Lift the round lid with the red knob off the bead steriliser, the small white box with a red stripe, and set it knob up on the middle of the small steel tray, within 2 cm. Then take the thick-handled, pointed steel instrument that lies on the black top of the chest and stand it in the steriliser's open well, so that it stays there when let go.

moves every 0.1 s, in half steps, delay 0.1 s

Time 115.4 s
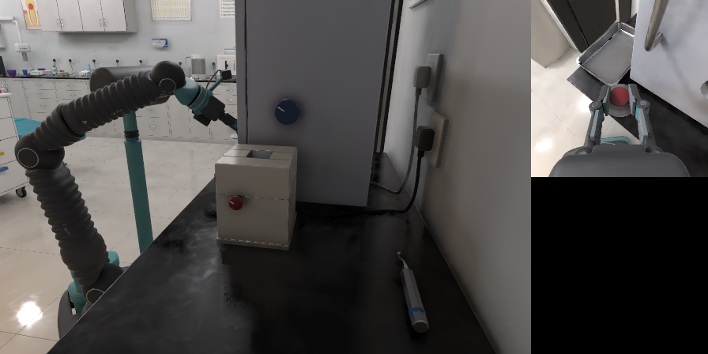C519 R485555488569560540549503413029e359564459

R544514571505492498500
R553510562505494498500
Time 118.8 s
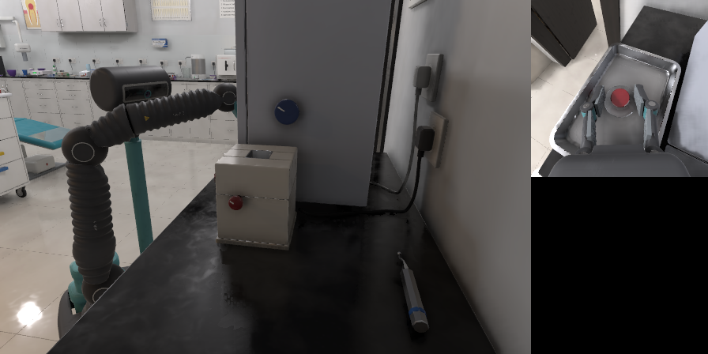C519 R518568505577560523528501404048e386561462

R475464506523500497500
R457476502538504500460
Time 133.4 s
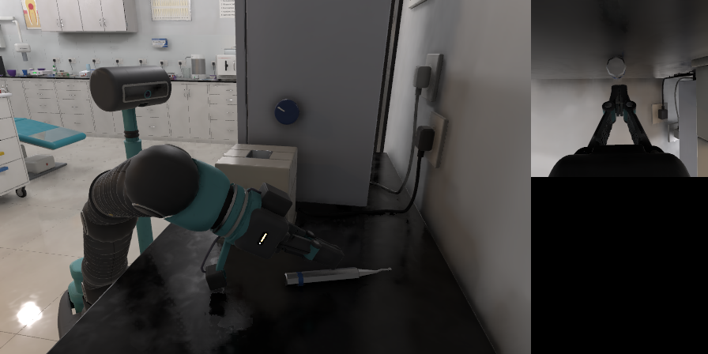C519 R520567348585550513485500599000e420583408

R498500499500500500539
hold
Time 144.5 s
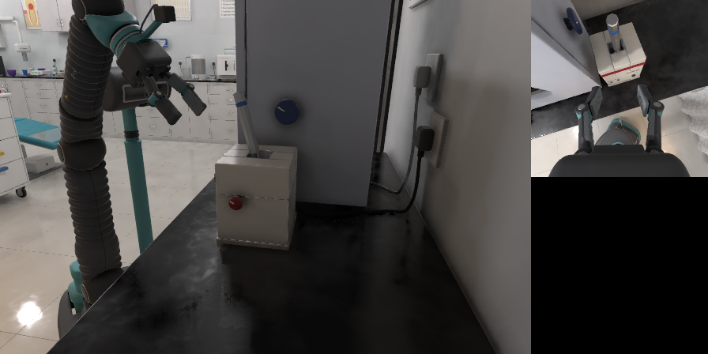C519 R465528397564572473456505410058e386562456

hold
hold
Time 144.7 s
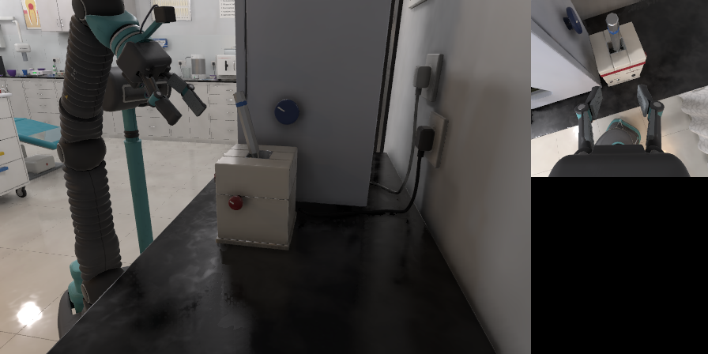C519 R465528398564572473456505410058e386562456

hold
hold
hold
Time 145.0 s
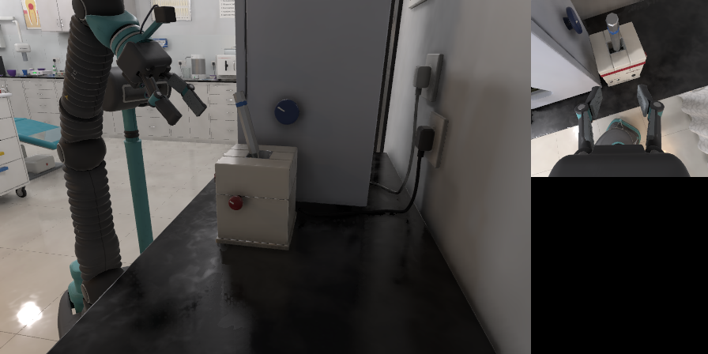C519 R465528397564572473456505410058e386562456

hold
hold
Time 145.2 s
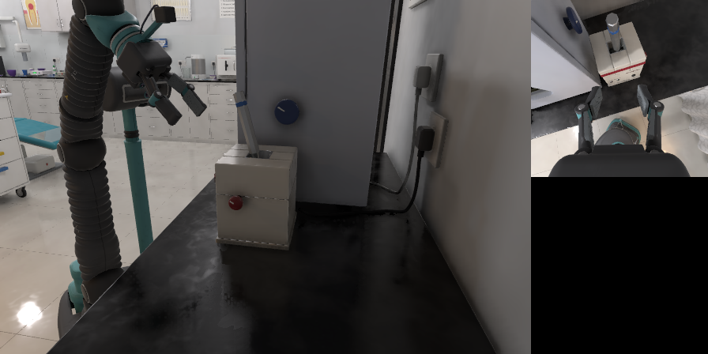C519 R465528397564572473456505410058e386562456

hold
hold
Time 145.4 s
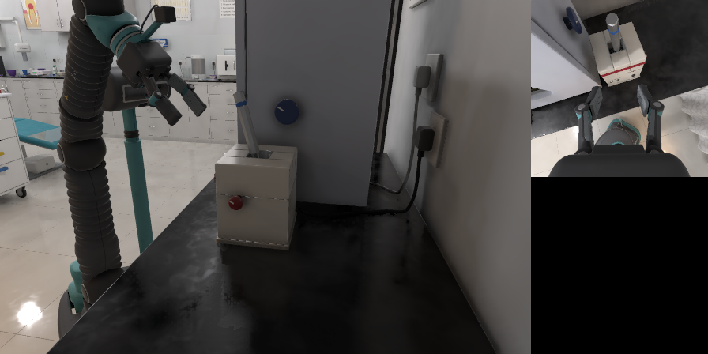C519 R465528397564572473456505410058e386562456

hold
hold
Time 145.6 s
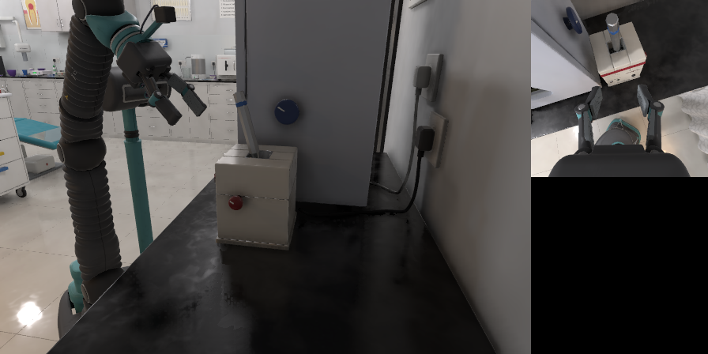C519 R465528397564572473456505410058e386562456

hold
hold
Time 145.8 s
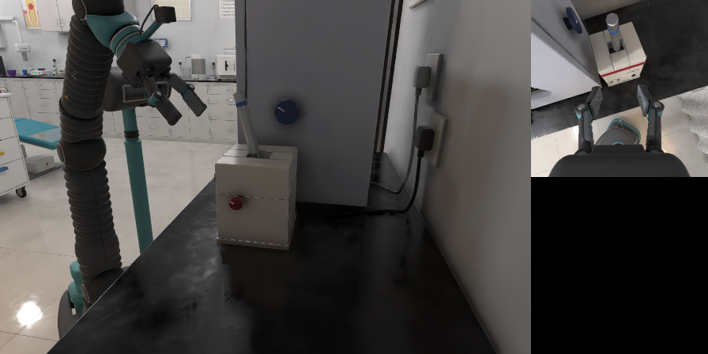C519 R465528397564572473456505410058e386562456

hold
hold
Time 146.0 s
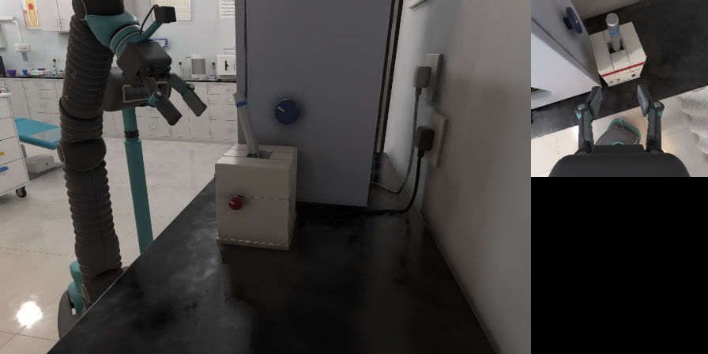C519 R465528397564572473456505410058e386562456

done
